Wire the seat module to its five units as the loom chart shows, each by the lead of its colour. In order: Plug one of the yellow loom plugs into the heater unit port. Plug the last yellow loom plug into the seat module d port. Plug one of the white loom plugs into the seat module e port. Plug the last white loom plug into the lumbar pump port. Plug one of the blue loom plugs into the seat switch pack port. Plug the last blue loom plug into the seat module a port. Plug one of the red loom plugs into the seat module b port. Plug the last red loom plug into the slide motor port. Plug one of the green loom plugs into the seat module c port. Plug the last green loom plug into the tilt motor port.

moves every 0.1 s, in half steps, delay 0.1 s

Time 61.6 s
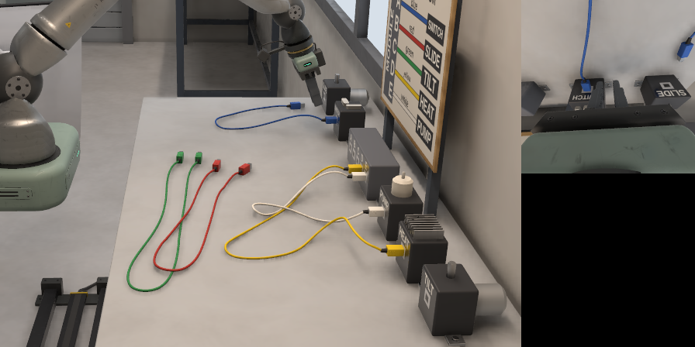C522 R537641709534594505486500599018e441550675

R468502608500486502500
R467506604500488502500
R471512594500490502500
R477516567500494502500
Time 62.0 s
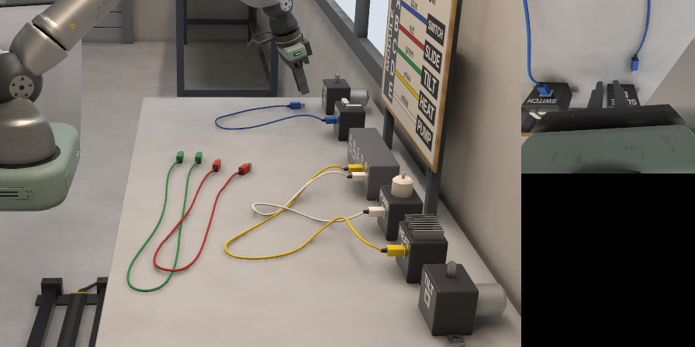C522 R531642730532595507477500597018e439554685

R486520543
R491516524
R497508514
hold
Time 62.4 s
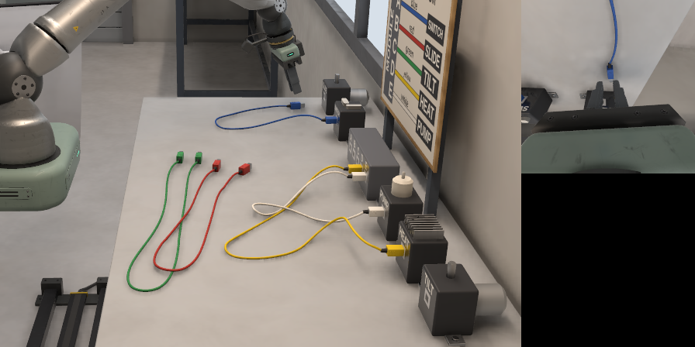C522 R527646744530595508474500597018e439559691

R500502500
hold
hold
hold
R502514492520500505500
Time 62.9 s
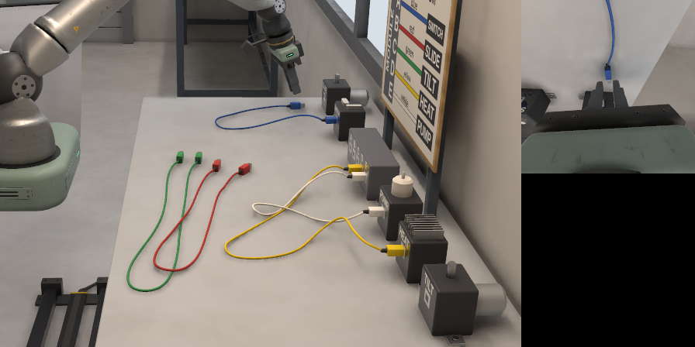C522 R526646745530595508474500597018e439559691

R503528486539500510500
R507530484541500512500
R502526498535500510500
R500522500520500505500
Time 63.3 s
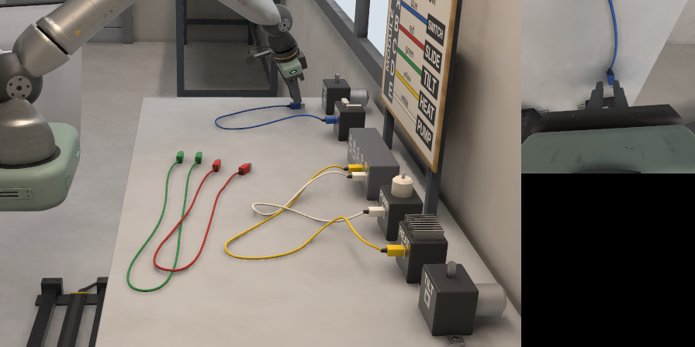C522 R527652742524592531475475594018e445557680

R500516500
R496508508
R497508512
R495510516
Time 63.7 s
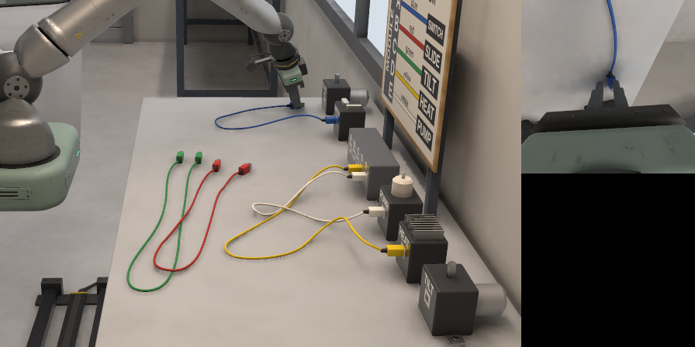C522 R527654743523590537475469592018e448558676

R495512514
R497512512
R497510510496500500500
R497506510482500495500
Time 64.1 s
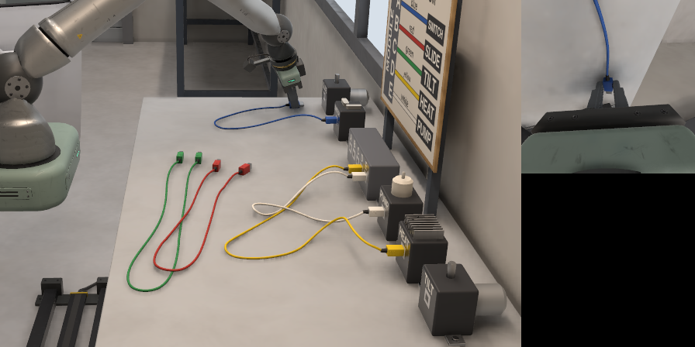C522 R526655747523590536475469592018e448560678

R496506506465500490500
R496506508459500488500
R498506504463500490482
R498504502478500493500
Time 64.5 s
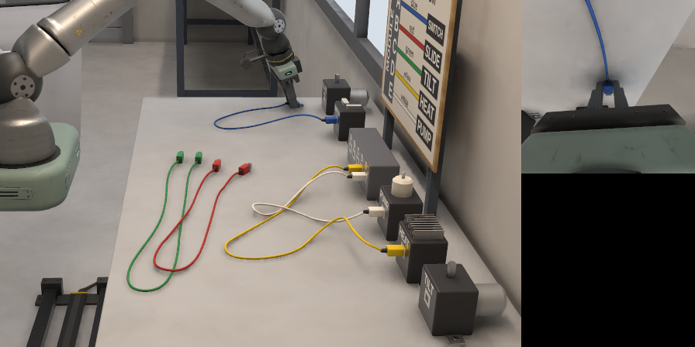C522 R525657748529595515474493596018e442562690

hold
hold
hold
hold
hold
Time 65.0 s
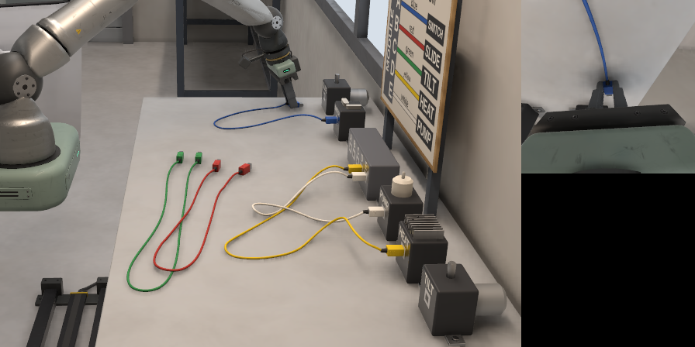C522 R525657748531595508474500596016e440564695

R500472498
R501446488
R503446452500502498500
R508464413500506498500
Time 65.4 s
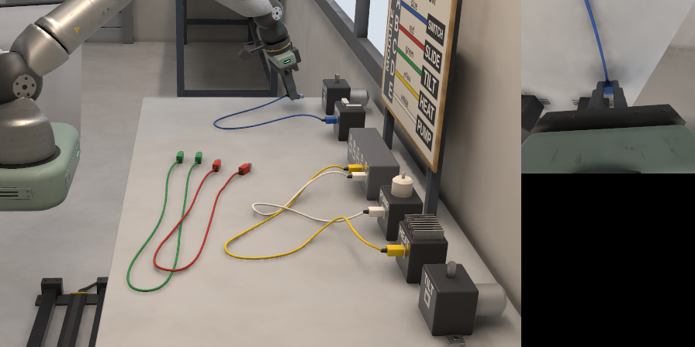C522 R525650746531595508474500596016e439561694

R510478389502508496500
R510488383502506496500
R510492381500506496500
R512494381500508498500
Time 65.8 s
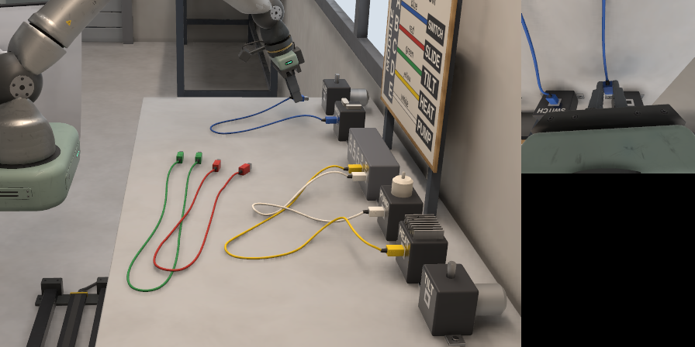C522 R527645722534594508478500598016e436549682

R512494381500508498500
R510494381502506496500
R510492381502506496500
R510492381500506496500
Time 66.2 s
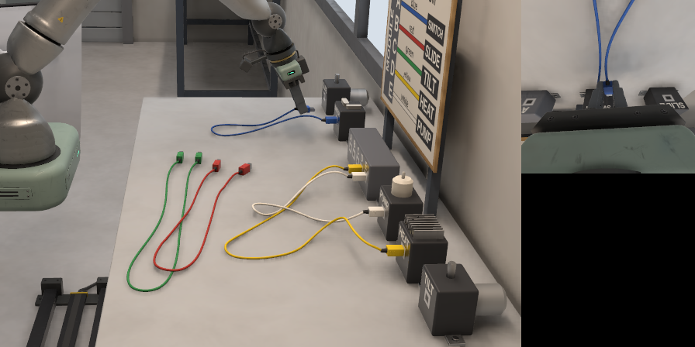C522 R529644696537592507484499599016e435542669

R510494383500506496500
R510494383500508496500
R512494381500508496500
R514496385500506496500
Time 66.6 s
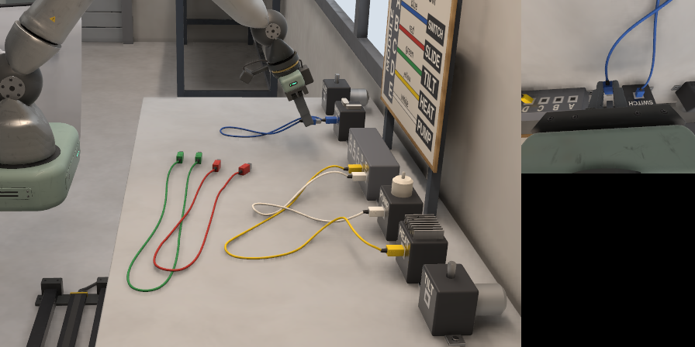C522 R531643670540591505489500599016e434538657

R523508399500506496500
R536520420500504496500
R540528454500502498500
R535528484
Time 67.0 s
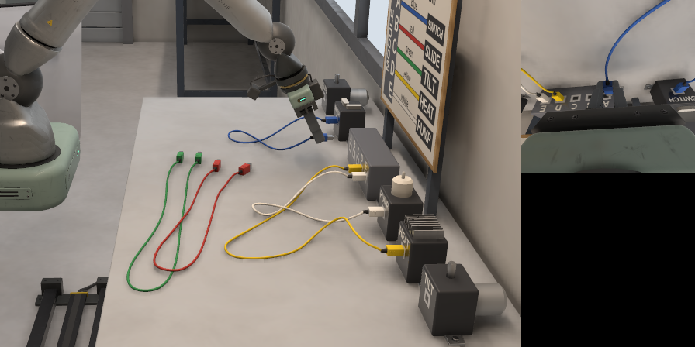C522 R537645650543590503492500600016e437539646

R524522499
R512512499
R504502500
hold
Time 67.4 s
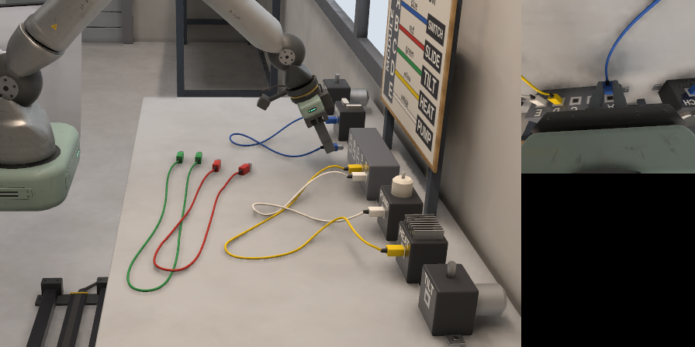C522 R541649649543590503492500600016e442544644

hold
R500500500
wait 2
R508502502502500500500
R514502503
R516500501502500502500
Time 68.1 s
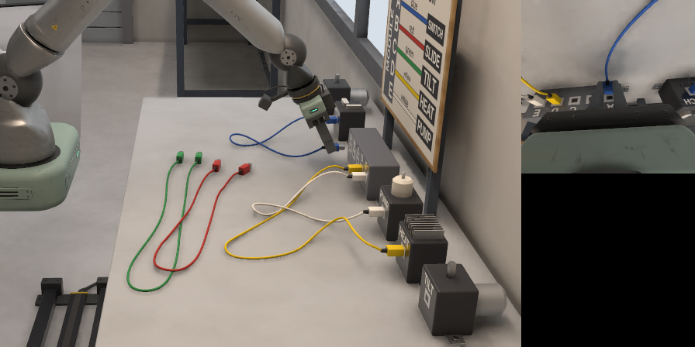C522 R543649649543590504493499600016e443544644

R514498501
R514500499
R514500501
R516500501
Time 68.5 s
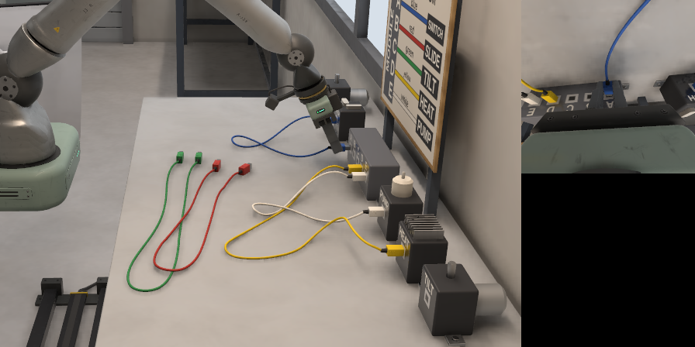C522 R545649649542590505493498600016e445546644

R520500501
R522500503
R526500503
R524502503
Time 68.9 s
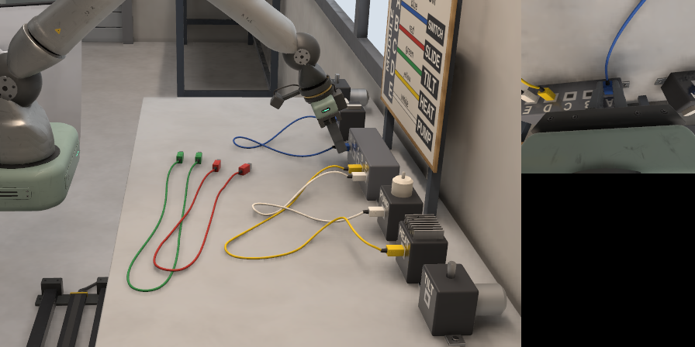C522 R548649650541591505493498600016e447548644

hold
hold
R508500500
R500500500
R498500500
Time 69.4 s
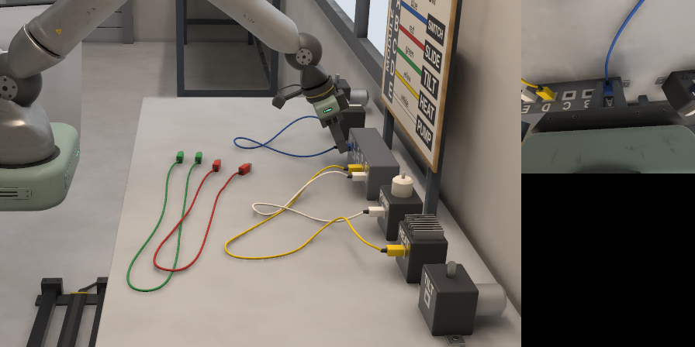C522 R549649650541591505492498600016e447549644

hold
hold
R498500500500500500510
R498500500500500500509
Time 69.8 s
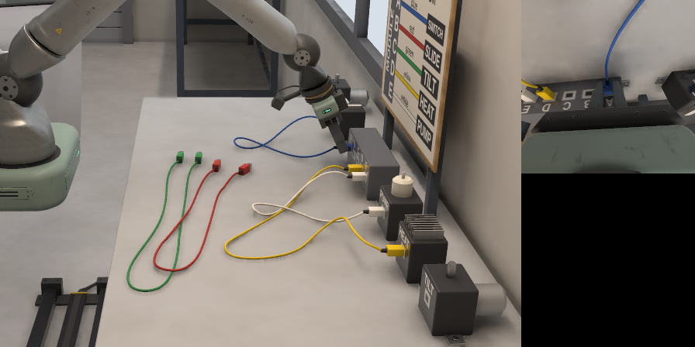C522 R549649650543590505492498600016e447548644

hold
hold
R494488498
R482468497
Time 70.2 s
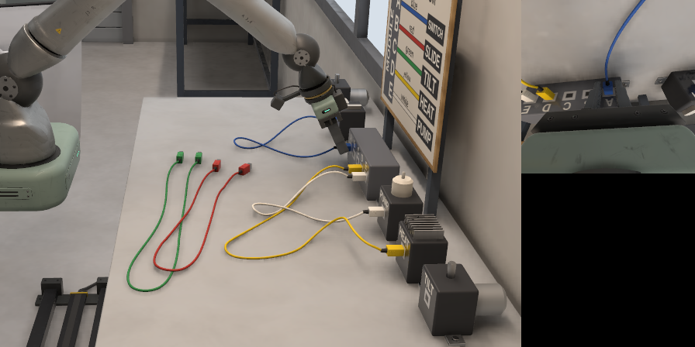C522 R548649650543590505492498600025e447548644

R459462490500486500500
R431472482498462504500
R408486471496444506493
R396494469496432506500
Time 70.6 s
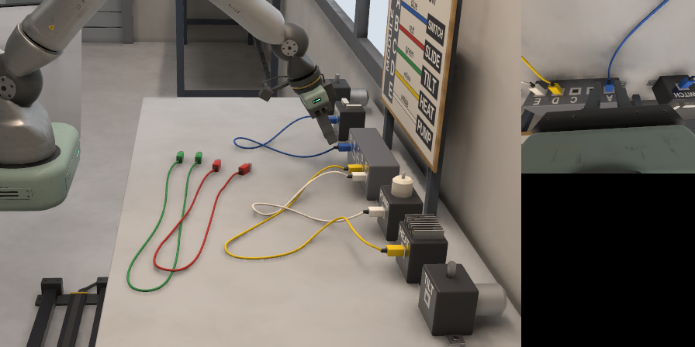C522 R539643647541591509480499598025e439541638

R390498468496428508500
R388500464496428508500
R392502466496430506500
R400508469494436504500
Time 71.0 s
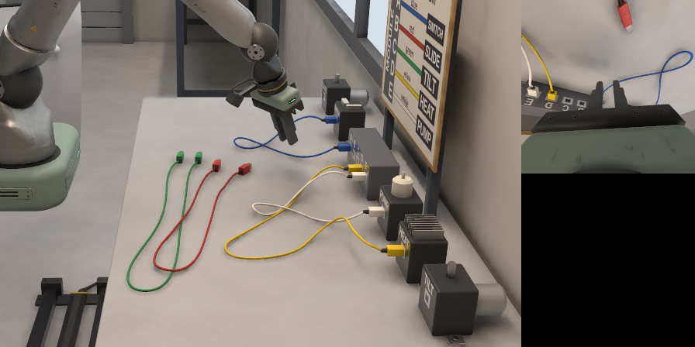C522 R516642640527593524434500575018e426535621

R421514474496454502500
R445520481498478502500
R467518488
R482512495
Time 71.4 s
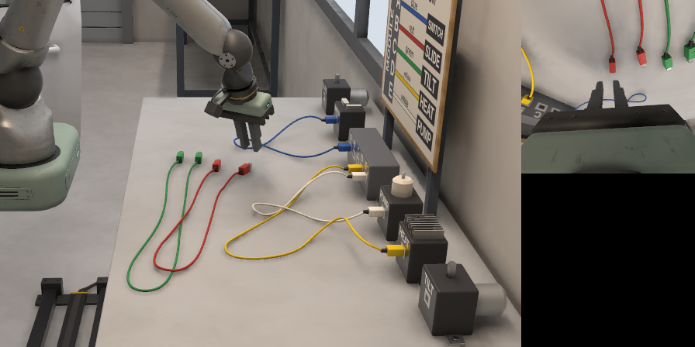C522 R498645635517594529413501549018e418533614

R492506496
R496502498
hold
hold
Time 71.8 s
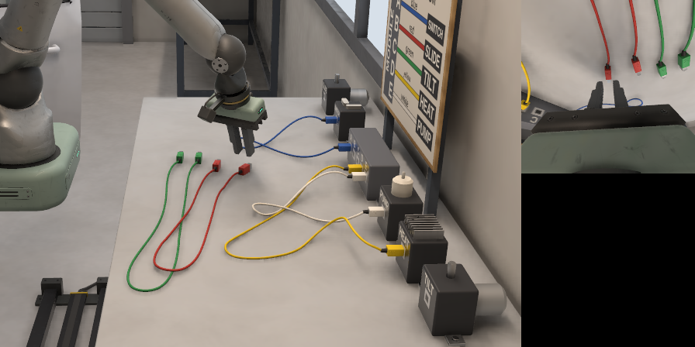C522 R496646634516594529412500548018e417532614

hold
hold
R508514496511502519500
R516528493520502537500
R514534495520502537500
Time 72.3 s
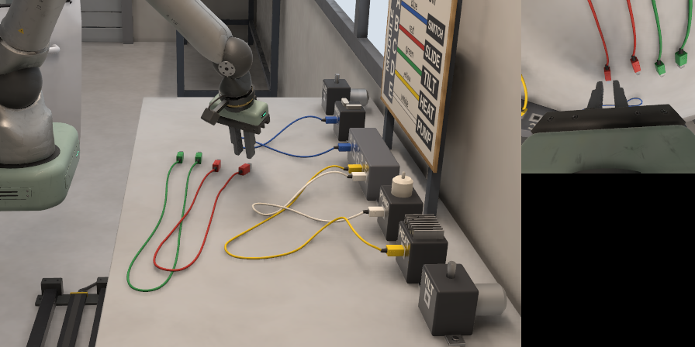C522 R497648633507594534414489549018e420535612

R502528500516502529500
R500522500511500515500
R500518500504500506500
R494508502
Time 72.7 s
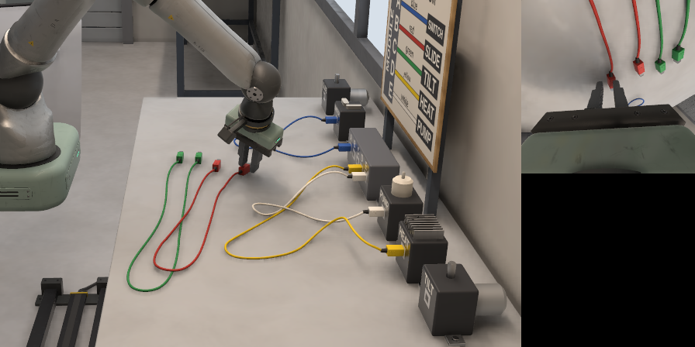C522 R498654633491590544417469547018e431545605

R488508507
R484510509
R484512509
R488512507
